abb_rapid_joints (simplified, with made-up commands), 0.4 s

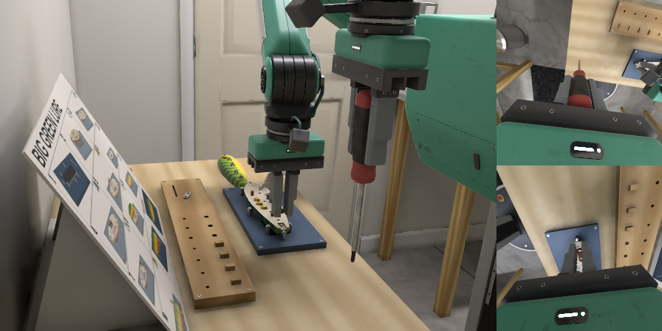R joints 123 3 -124 103 -59 56 170, 493 51 56, 0 0 -100, 100 1 0, 10. L joints 124 58 -101 115 114 -98 57, 485 278 230, -1 0 -100, 0 -100 0, 29. Torso joints 570. Base. Camera 747 725 387, -26 -90 -34, -96 26 3
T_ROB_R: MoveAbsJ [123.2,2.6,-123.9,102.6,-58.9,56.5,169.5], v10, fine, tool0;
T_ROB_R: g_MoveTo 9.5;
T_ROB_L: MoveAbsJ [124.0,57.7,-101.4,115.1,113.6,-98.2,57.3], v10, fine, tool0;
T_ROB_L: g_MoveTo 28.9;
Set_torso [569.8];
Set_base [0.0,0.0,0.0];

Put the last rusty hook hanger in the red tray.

T_ROB_R: MoveAbsJ [122.4,12.5,-126.0,102.5,-61.1,59.6,155.1], v300, fine, tool0;
T_ROB_R: g_MoveTo 7.0;
T_ROB_L: g_MoveTo 18.7;
